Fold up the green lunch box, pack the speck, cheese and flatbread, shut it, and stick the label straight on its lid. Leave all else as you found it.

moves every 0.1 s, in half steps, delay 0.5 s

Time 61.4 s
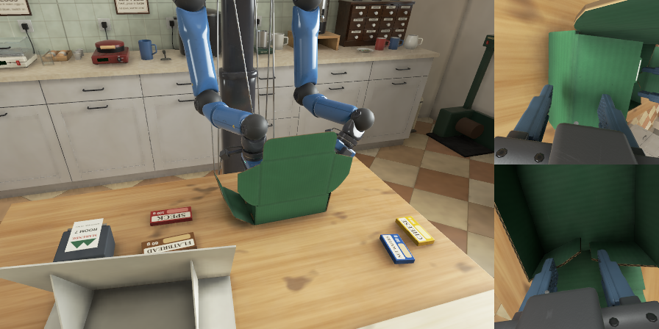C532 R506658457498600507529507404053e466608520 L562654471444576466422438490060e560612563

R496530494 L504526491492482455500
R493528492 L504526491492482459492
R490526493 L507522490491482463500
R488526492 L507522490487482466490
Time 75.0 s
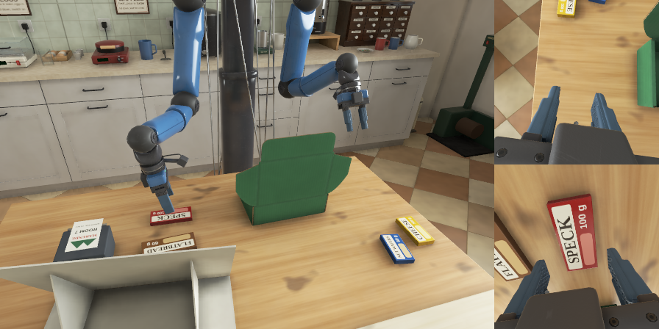C532 R443660440520598505476500597076e446608516 L599622499519585450402511483043e547612584

R502530501500502500500
R503558503500504500500
R502562505
R501550503500502500496
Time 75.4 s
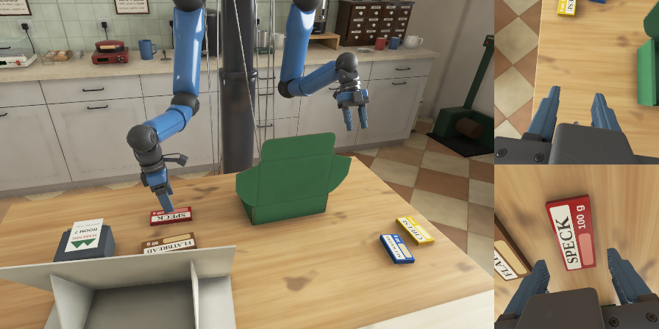C532 R442660440520598505476500597076e446608516 L599622499519585450402511483043e547612584

R500528500
R500508500498500499497
R500500500
R500500500499500502496
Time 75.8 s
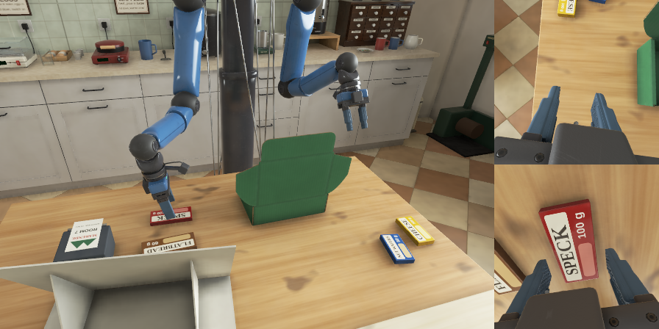C532 R443670441520598505478499597072e446608516 L599622499519585450402511483043e547612584

hold
R500498500500500500496
hold
R500500500500500500496
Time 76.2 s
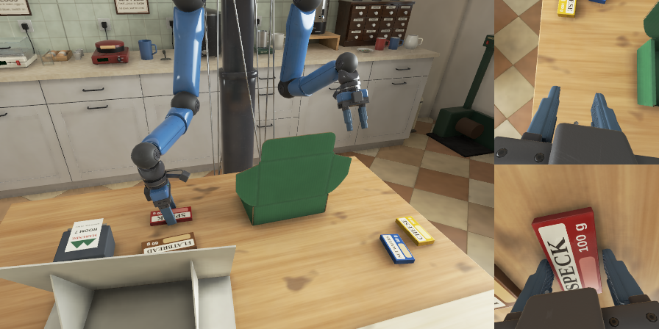C532 R443674441520598504478500598065e446608516 L599622499519585450402511483043e547612584

hold
hold
hold
R511458501500502500500
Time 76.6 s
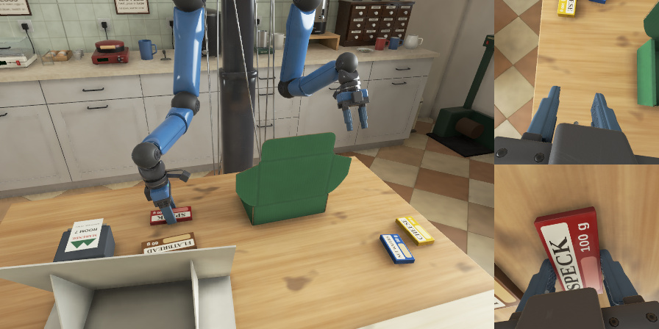C532 R443674441520598504478500598057e446608517 L599622499519585450402511483043e547612584

R526418501502504501500
R557416504504508502500
R587432507504512502500
R602446512503512499500
R608454519502512496500
R608460523501510494500
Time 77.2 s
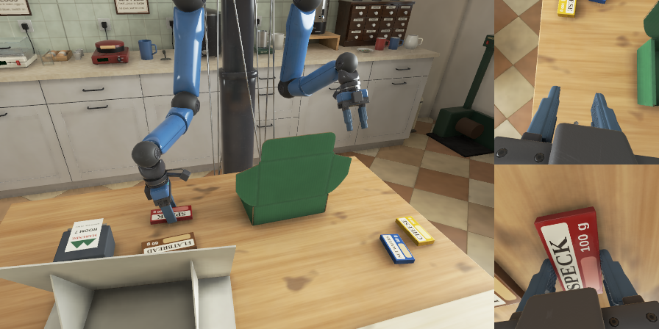C532 R445668441520598504479500598057e447609517 L599622499519585450402511483043e547612584

R608466528502506492500
R608470532503504493500
R609476537503504495500
R609482541504502495500
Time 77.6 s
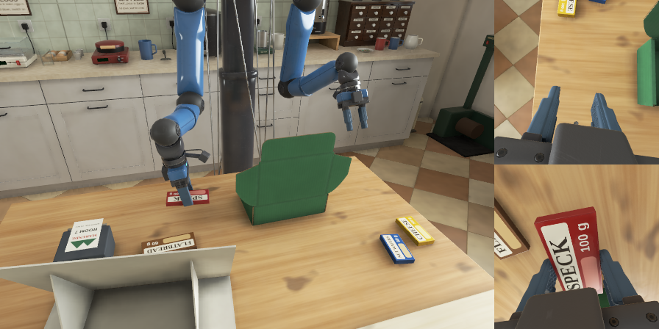C532 R464654443519598504487498599057e452609519 L599622499519585450402511483043e547612584

R610490544504502495500
R609498541503502497500
R609508537
R607526525497500503500
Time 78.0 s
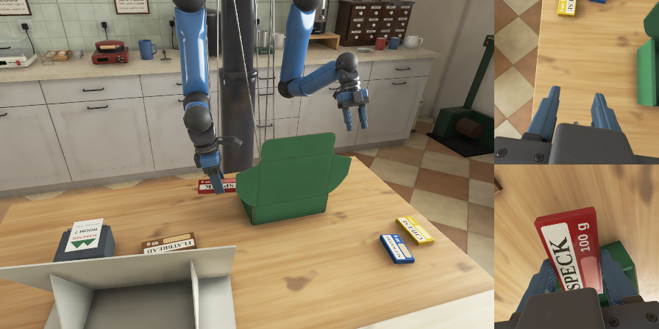C532 R488646448523597504492497600057e457610522 L599622499519585450402511483043e547612584

R600544513493502506500
R573566505493502506500
R544582500494500504500
R518582499495500502500
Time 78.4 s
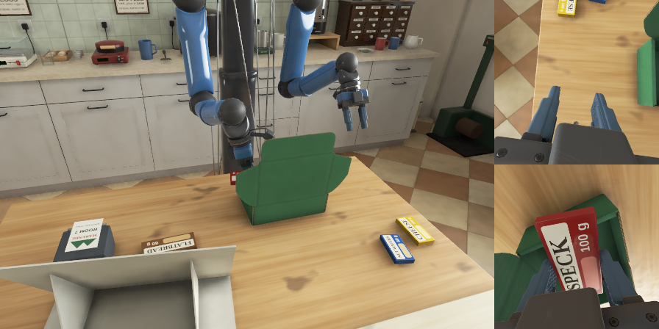C532 R509645456525597506494495600057e462609522 L599622499519585450402511483043e547612584

R503570499
R498556499
R498540499
R500520500
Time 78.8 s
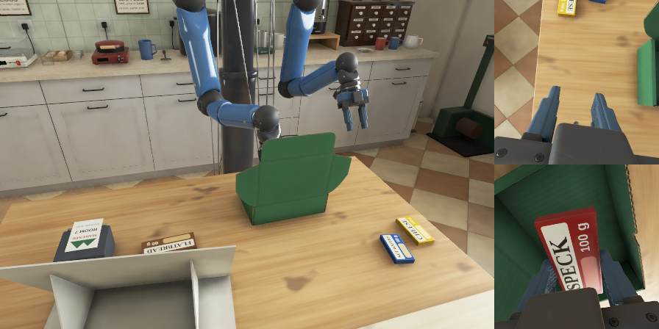C532 R531657460521598503495498600057e470608521 L599622499519585450402511483043e547612584

R500506500
hold
hold
hold
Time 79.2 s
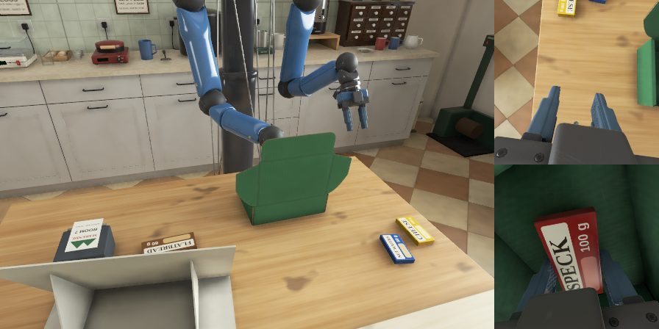C532 R532671460520598501495500600057e470608521 L599622499519585450402511483043e547612584

hold
R500498500
hold
hold
R500498500500500500515
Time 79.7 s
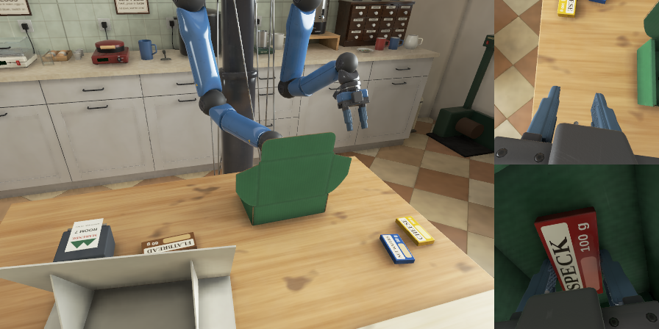C532 R532673460520598501495500600057e470608521 L599622499519585450402511483043e547612584

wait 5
R500474500 L508506488498488508500
R500430500 L521516464492466523500
R501402503502496496500 L530522445488452532500
R503394503502488490500 L531522442487448534500
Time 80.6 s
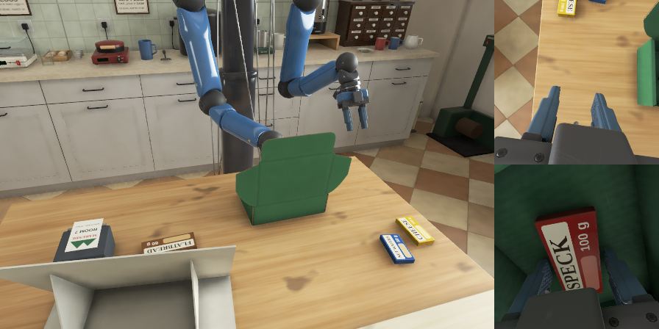C532 R532673460520598501495500600072e470608521 L599622499519585450402511483043e547612584

R504396506501474483500 L530522444487448534500
R506404511501460474500 L528522445487448534500
R505410513497452468500 L528520445489446533500
R503412512493448464500 L527518446489446533500
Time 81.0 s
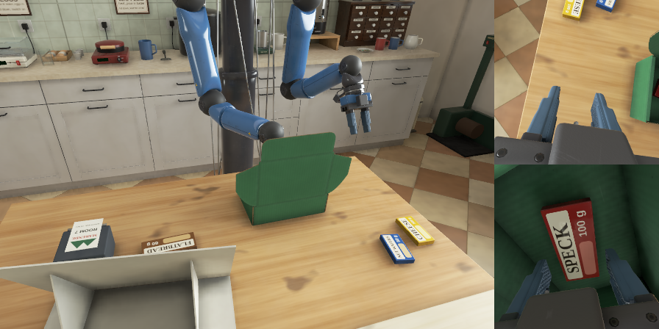C532 R532660460521598501494500600072e470608521 L603625492517585450408496461043e551612579

R498414508486450463500 L529518447489448533500
R497412503482452463500 L529520447490448535500
R492410494477454465500 L526518448490446535531
R485410484472458465500 L525518450491446533500
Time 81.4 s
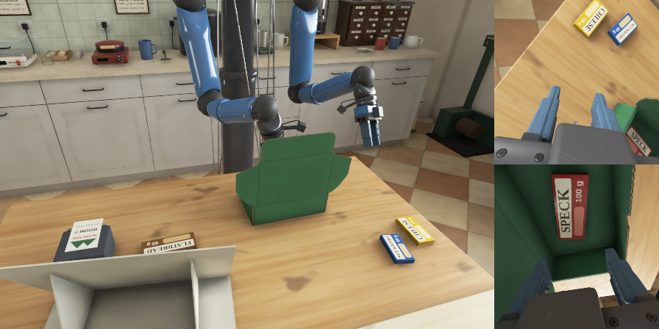C532 R534638462538592508468505594072e468608520 L609630479516585450435470430043e558613569

R474412466467464467506 L527518451492446532500
R462414443463474470500 L524516452492446532500
R448430421466486478500 L524516454492446532500
R435458406473500492500 L523516455494446532500
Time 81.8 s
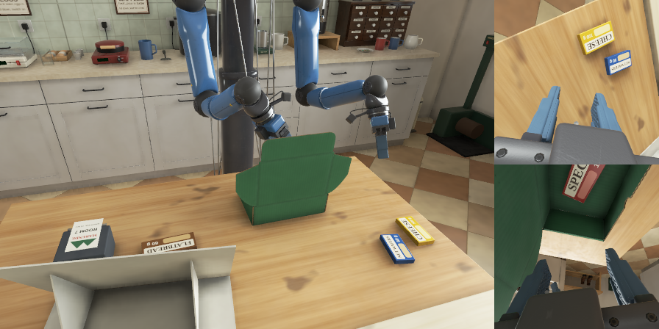C532 R533618462557581513440530574072e466608517 L615635467513585450478453414043e565611559

R428488403483512503500 L523516455494446532500
R421512404493520510500 L522518457494446532500
R416532410503524517500 L520518461494446532500
R414548419509526519500 L519516463495446531500
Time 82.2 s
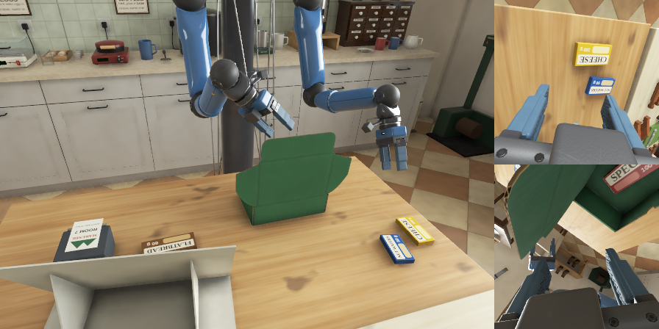C532 R524600451572570506437561549078e462605509 L621639456513586451527449418074e571608550

R410560428514528522500 L519518465496444529500
R408566438518530524500 L518518466497444530500
R406572446517530525500 L516520470497444530500
R407578453519530526500 L515520472497444530500
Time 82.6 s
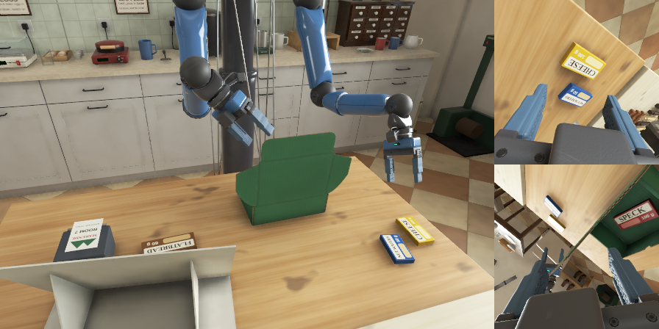C532 R509600432568573494439561551078e459602502 L625642447511587452564457436074e575605543

R406582461521530527500 L512522475497444530500
R405582467520530529500 L510524478498444528500
R406586474517530530500 L507534485501454522500
R407588481517528530500 L503548493500472513500
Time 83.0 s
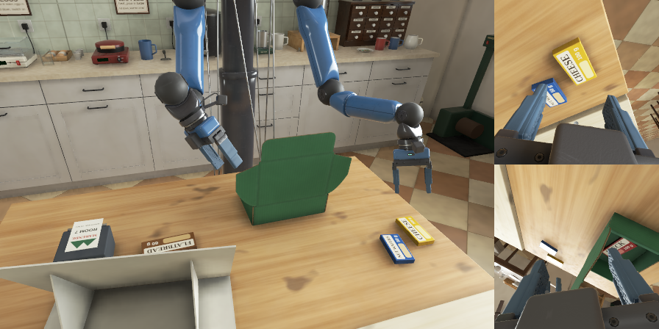C532 R488614417554584490443545569078e454599496 L629647439510589455593475472074e580600534

R408590489517524530500 L503542499500488504500
R413590493514520531500 L501520503
R435584498509516524500
R466574502505508513500 L499500502500500500500
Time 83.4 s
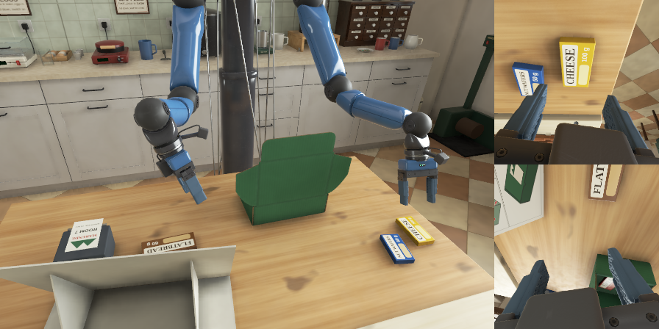C532 R464634408532595495455520587078e449595490 L632654434509591459599498517074e585593525

R488554503501504507500
R497524503
hold
hold
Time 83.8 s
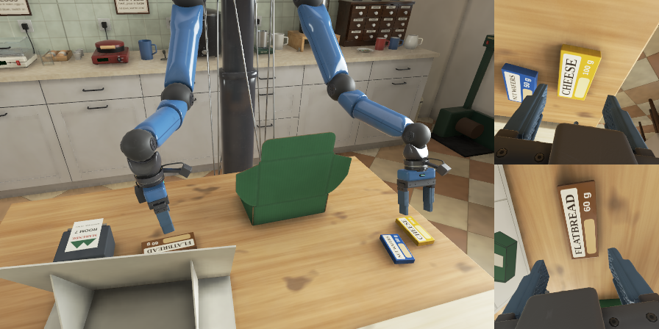C532 R446653407512599502467502594078e446591485 L632660433509591460598500522074e585592524

L500498500
hold
L498516499500500500496
L496548500
